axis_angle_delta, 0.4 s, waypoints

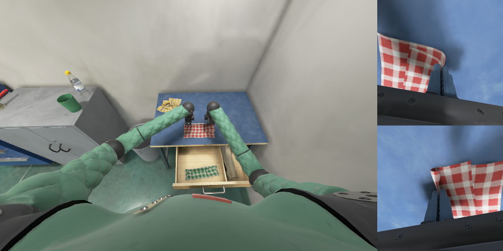R 739 -199 830, 10 0 -99, -99 0 -10, 2. L 739 -30 829, 9 0 -100, 100 -1 9, 3. Base. Camera 137 -5 1654, 58 -3 -81, -5 -100 0

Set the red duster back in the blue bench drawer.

right position: 2.7 -0.1 -0.4; rotation: -0.09 1.00 0.00 1.9; gripper: 1.7
left position: 2.7 -0.1 -0.4; rotation: 0.14 0.99 -0.04 1.7; gripper: 1.8
base: 0.0 0.0 0.0
